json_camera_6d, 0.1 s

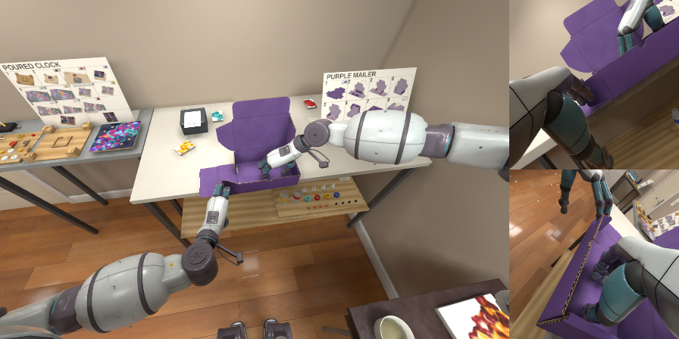R 86 10 793, -5 44 89, -99 10 -10, 46, tips 22 25 153, 30 92 154, 6 92 155. L -111 136 723, 2 3 100, -2 100 -3, 106, tips 22 4 153, 30 -121 155, 6 -123 154. Base. Head -4 53. Camera 1511, 0 -61 -80
{"right": {"position": [0.086, 0.010, 0.793], "rotation": [0.134, 0.890, -0.435, -0.990, 0.098, -0.104], "gripper": 0.046, "thumb": [0.022, 0.025, 0.153], "index": [0.030, 0.092, 0.154], "middle": [0.006, 0.092, 0.155]}, "left": {"position": [-0.111, 0.136, 0.723], "rotation": [1.000, 0.020, -0.022, -0.021, 0.999, -0.031], "gripper": 0.106, "thumb": [0.022, 0.004, 0.153], "index": [0.030, -0.121, 0.155], "middle": [0.006, -0.123, 0.154]}, "base": [0.000, 0.000, 0.000], "head": [-0.071, 0.921]}

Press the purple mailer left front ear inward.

{"right": {"position": [0.089, 0.017, 0.805], "rotation": [0.131, 0.891, -0.435, -0.991, 0.102, -0.090], "gripper": 0.055, "thumb": [0.024, 0.019, 0.155], "index": [0.030, 0.098, 0.155], "middle": [0.006, 0.092, 0.154]}, "left": {"position": [-0.106, 0.116, 0.734], "rotation": [1.000, -0.022, 0.010, 0.023, 0.998, -0.066], "gripper": 0.099, "thumb": [0.022, -0.002, 0.154], "index": [0.030, -0.118, 0.156], "middle": [0.006, -0.121, 0.154]}, "base": [0.000, 0.000, 0.000], "head": [-0.071, 0.921]}
